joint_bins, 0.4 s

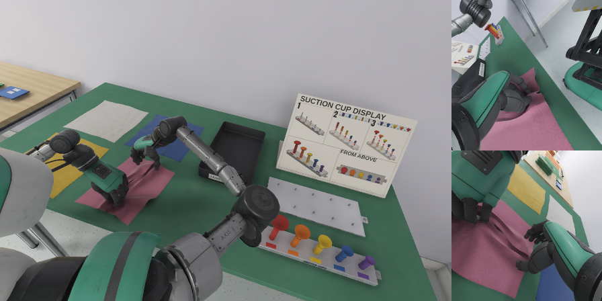R joints 84 51 -66 103 94 -66 -22, 536 -109 37, 0 1 -100, 37 93 1, 56, tips 15 11 124, 21 82 125, 4 82 125, -13 83 122, -28 85 109. L joints 64 25 -52 111 85 -88 -39, 393 -35 14, 0 -1 -100, 35 94 -1, 0, tips 16 -45 123, 22 -59 124, 3 -46 124, -12 -50 122, -28 -51 110. Torso joints 162. Base. Camera -13 -300 619, 74 -11 -67, -4 -99 11

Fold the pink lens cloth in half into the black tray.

123 129 126 131 124 133 129 149 128 128 128 128 128 128 128 128 128 128 128 128 128 128 128 128 128 128 128 128 128 128 0 128 128 128 128 128 128 128 128 128 128 128 128 128 128 128 128 128 128 128
